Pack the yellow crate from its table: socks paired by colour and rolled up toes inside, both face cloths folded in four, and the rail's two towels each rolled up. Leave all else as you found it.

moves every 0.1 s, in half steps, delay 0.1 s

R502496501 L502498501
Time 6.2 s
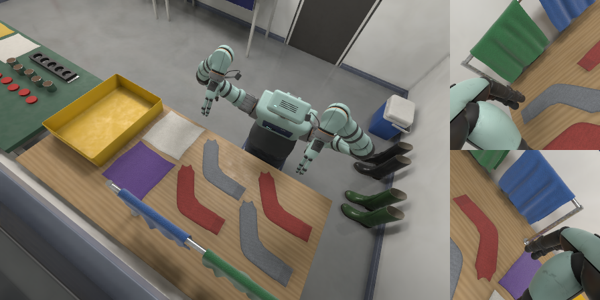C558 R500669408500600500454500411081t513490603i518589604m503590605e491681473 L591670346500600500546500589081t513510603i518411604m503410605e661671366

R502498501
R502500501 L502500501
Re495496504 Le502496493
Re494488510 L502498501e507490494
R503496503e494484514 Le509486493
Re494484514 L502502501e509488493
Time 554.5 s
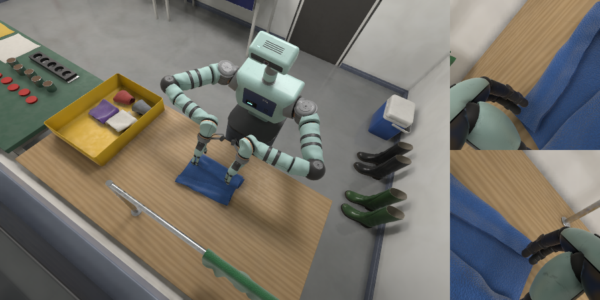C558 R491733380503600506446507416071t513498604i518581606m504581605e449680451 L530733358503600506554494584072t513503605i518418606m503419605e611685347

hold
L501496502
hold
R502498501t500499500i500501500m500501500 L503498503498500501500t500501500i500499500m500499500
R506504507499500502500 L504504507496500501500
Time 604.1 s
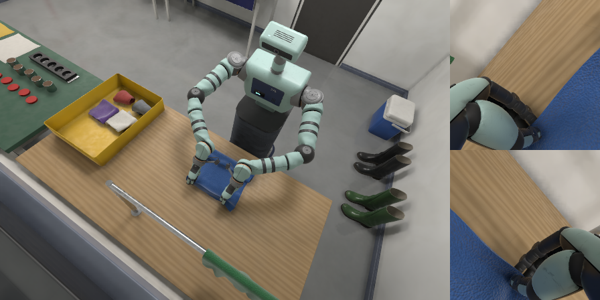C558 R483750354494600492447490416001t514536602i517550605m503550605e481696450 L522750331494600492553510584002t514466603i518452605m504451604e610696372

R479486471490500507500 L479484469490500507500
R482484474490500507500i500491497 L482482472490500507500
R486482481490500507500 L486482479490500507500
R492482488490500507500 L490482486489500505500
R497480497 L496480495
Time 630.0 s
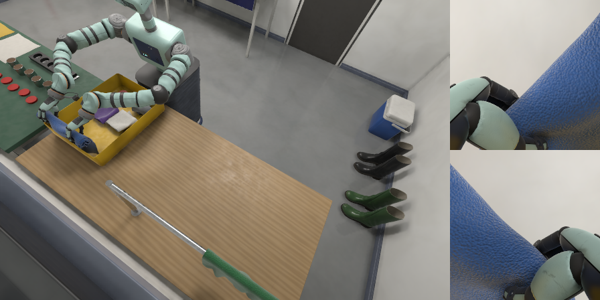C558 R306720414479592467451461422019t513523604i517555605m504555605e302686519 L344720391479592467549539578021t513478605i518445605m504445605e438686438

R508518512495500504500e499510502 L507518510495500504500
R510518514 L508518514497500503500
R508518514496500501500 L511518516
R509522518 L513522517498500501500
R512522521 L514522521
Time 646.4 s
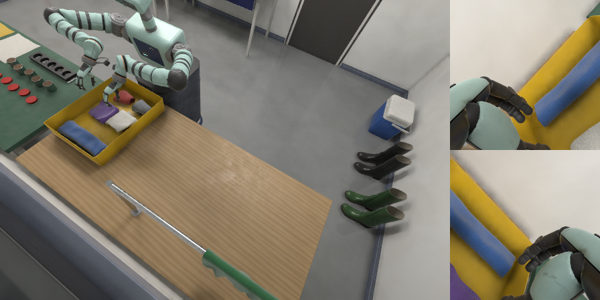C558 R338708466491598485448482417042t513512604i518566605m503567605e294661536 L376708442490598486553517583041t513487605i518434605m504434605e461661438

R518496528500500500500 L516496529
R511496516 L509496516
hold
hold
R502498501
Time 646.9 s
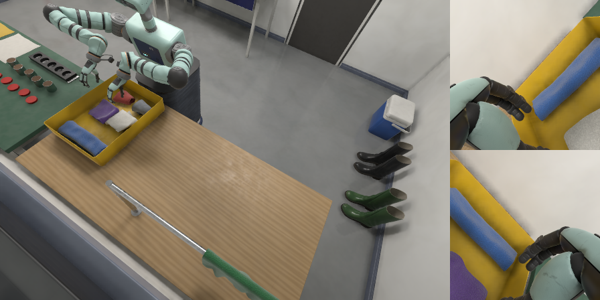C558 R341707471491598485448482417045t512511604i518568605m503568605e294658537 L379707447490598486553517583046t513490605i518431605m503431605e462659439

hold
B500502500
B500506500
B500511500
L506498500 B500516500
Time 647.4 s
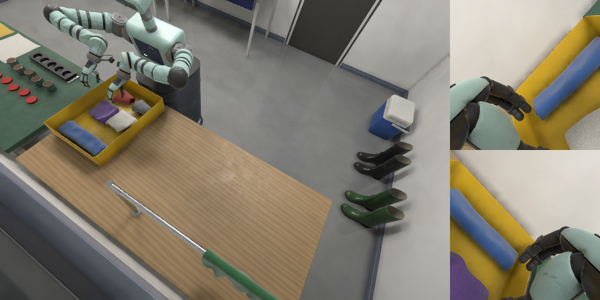C558 R342707470491598485448482417045t512511604i518568605m503568605e297658536 L380707446491598485553517583047t513490605i518431605m503431605e464659437

B500521499
B499525499
B499529500
B500533500
B500537499
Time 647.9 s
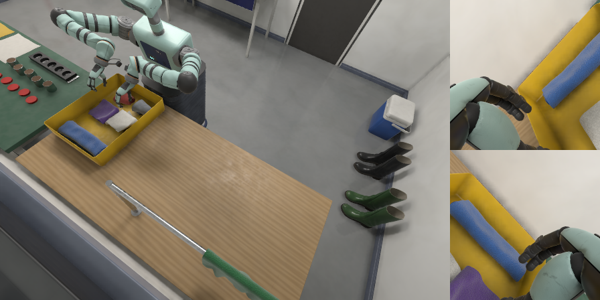C558 R355707463491598485448482417045t512511604i518568605m503568605e309658529 L393707439490598485553517583047t513490605i518431605m504431605e477659430

B499542499
B499546499
B500549499
B500552499
B499555499
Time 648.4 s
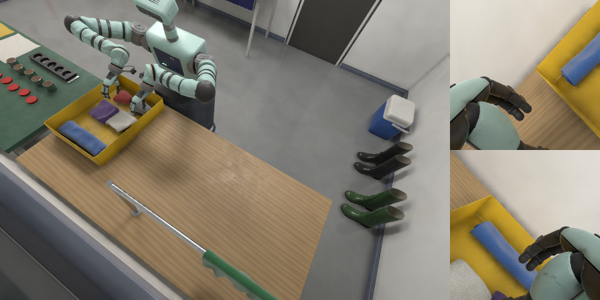C558 R377707450491598485447482417045t512511604i518568605m503568605e331658516 L415707426490598486553517583047t513490605i518431605m504431605e498659417

B499558499
B499561499
B499564499
B500566499
B500568499
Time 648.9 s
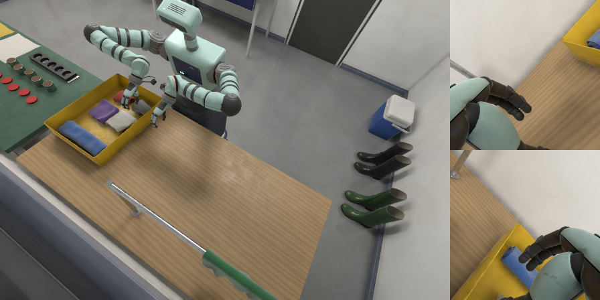C558 R406707433491598485447482417045t512511604i518568605m503568605e361658500 L444707409490598486553517583047t513490605i518431605m503431605e527659400

B499570499
B499571499
B499573499
B499573499
B499574499
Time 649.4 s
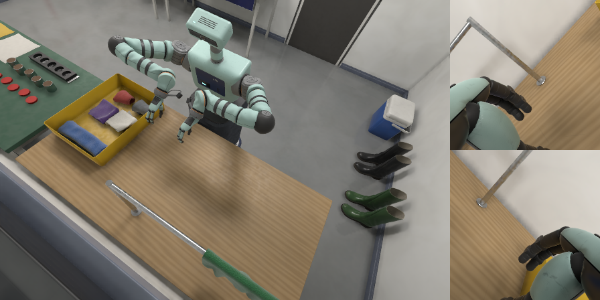C558 R436707415491598485447482417045t512511604i518568605m503568605e388658484 L474707391490598486554517583047t513490605i518431605m504431605e554659384

B499574499
B499575499
B499574499
B499573498
B499573498
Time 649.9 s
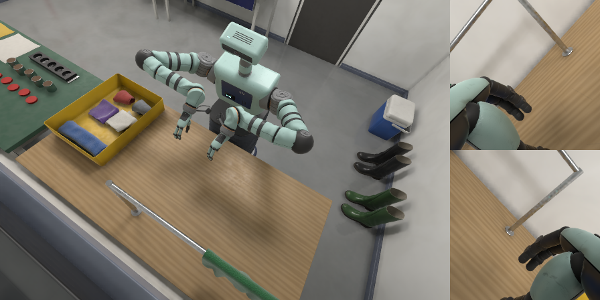C558 R475707392491598485446482418045t512511604i518568605m503568605e430658460 L513707368490598486554517582047t513490605i518431605m504431605e595659358

B500572499
B500570499
B499568499
B499566499
B499564499
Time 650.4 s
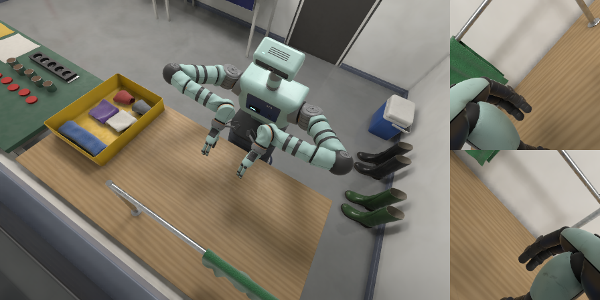C558 R507707373490598485446482418045t512511604i518568605m503568605e462658440 L545707348490598486554517582047t513490605i518431605m503431605e628659338

B499562499
B499559499
B500556499
B500553499
B499549499
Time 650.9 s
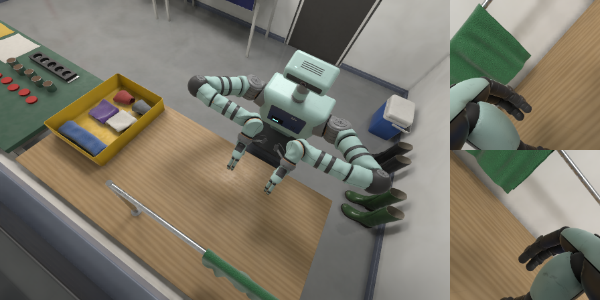C558 R535707356490598485445482418045t512511604i518568605m503568605e490658424 L572707331490598486555517582047t513490605i518431605m504431605e655659321

B499545499
B500542499
B500538500
B499534500
B499530499
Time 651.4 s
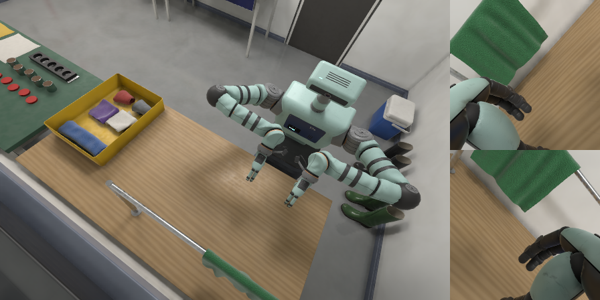C558 R553707345490598485445482418045t512511604i518568605m503568605e509658413 L591707320490598486555517582047t513490605i518431605m503431605e673659310

B500526499
B500521500
B500516500
B500512500
B500508500
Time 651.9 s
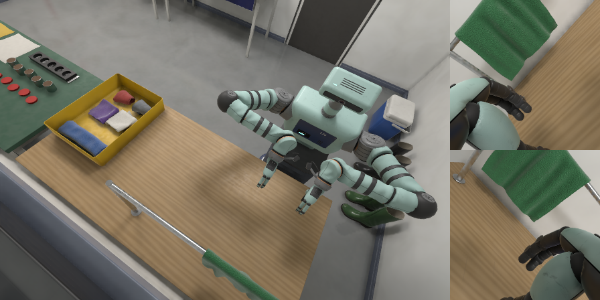C558 R563707339490598485445482418045t512511604i518568605m503568605e518658407 L600707314490598486555517582047t513490605i518431605m504431605e682659304

hold
hold
hold
hold
hold
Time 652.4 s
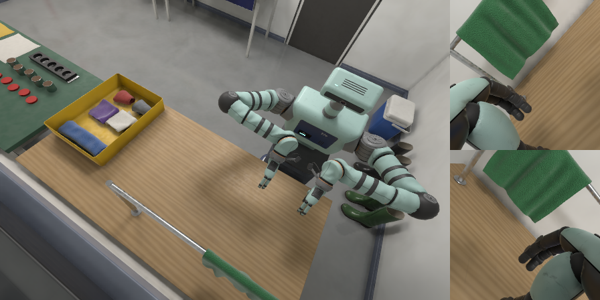C558 R563707339490598485445482418045t512511604i518568605m503568605e519658407 L600707314490598486555517582047t513490605i518431605m504431605e683659303

hold
R490496501500492506500 L506498492493506498500
R476498503499486513500 L511498480488514495500
R466498503499480519500 L513496471484522494500
R461498503498476523500 L515496465479524493500
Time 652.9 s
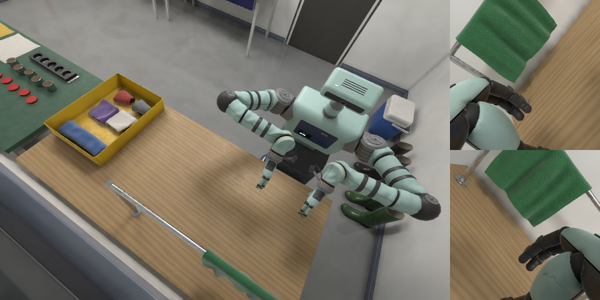C558 R558707339483597483455478413045t512510604i518568605m503568605e516661411 L602707309491597479563521574047t513490605i518431605m504431605e688661303

R467498501499478519500 L514498469482522495500
R473498501500482515500 L511498478484518496500
R477498500499484513500 L507498481486514496500
R477498500499484513500 L507498481488514495500
R477498500497486513500 L507500481488516495500
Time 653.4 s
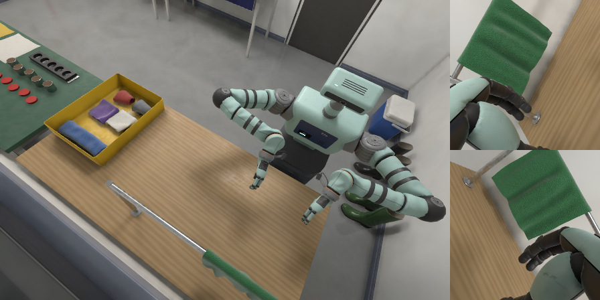C558 R549708338472594479476472407045t512510604i518568605m503568605e512665420 L605707302492594467576527559047t513490605i518431605m504431605e696665303

R480498502497486513500 L508498483487514497500
R482498501500484515500 L508498483487514497500
R479498500499484513500 L507498481488514495500
R479498500499486513500 L507500481488514495500
R479498500499486513500 L506498484487516497500
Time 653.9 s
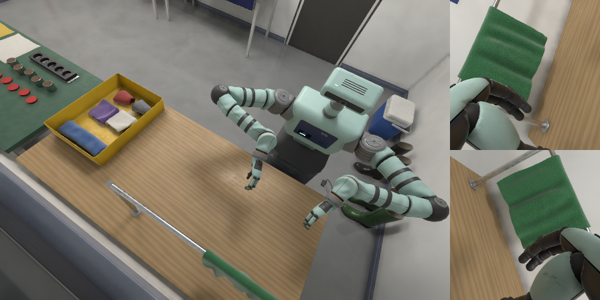C558 R543708338464589474493469405045t512510604i518568605m503568605e510667426 L607708296490590457585530544047t513490605i518431605m504431605e702667304

R481498499499484513500 L506498484487516497500
R481500499499484513500 L508500483488514495500
R481498499497486513500 L506498484488514495500
R481498499497486513500 L504498484488514495500
R483500499499486513500 L506500484488514495500
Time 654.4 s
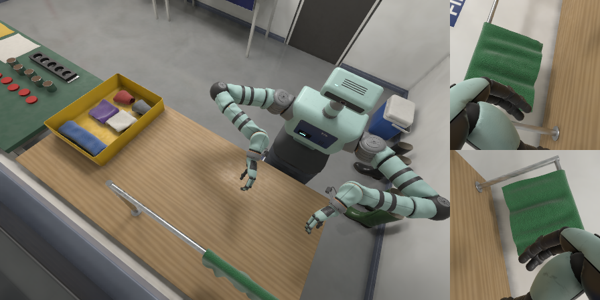C558 R537708336458584467510468406045t512510604i518568605m503568605e509668433 L608708291487585448591530528047t513490605i518431605m504431605e707668306

R483500499500484515500 L506500484487516497500
R483498499500484515500 L504498484487516497500
R483498499499486513500 L504498484488514495500
R483498499499486513500 L504498484488514495500
R485500498499484513500 L502500485487514497500
